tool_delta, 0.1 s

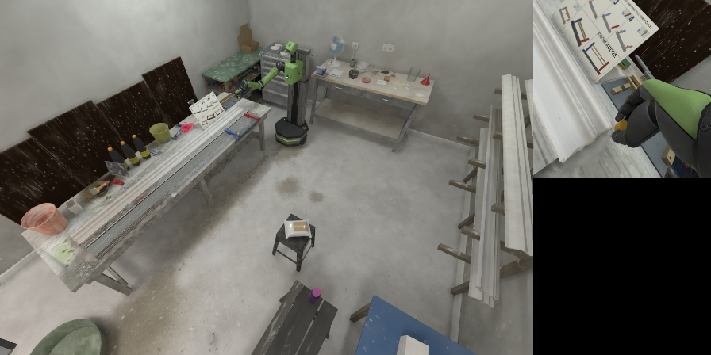R -413 1528 2644, 2 100 2, -100 1 7, 16, tips 15 29 125, 21 60 125, 4 62 125, -13 55 121. Base. Camera 2388, -3 76 64, 100 4 0

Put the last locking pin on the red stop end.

R540470501501500481498t500501500i500500500m500498499r500500500 B500500500
